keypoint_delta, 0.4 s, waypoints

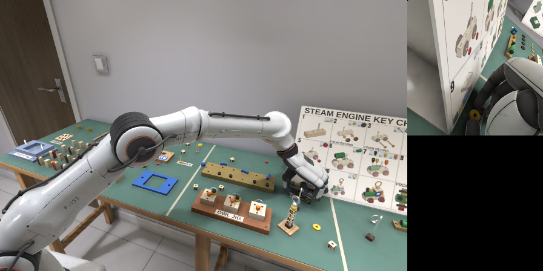R 355 532 579, 0 100 0, 95 0 -30, 10, tips 24 44 154, 25 89 156, 9 62 106, -14 57 94, -31 56 85. Camera 530, 1 45 89, 100 -2 0

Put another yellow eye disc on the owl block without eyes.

R499502500504501498496501500t501505500i500496501m500500500r500500500l500500500
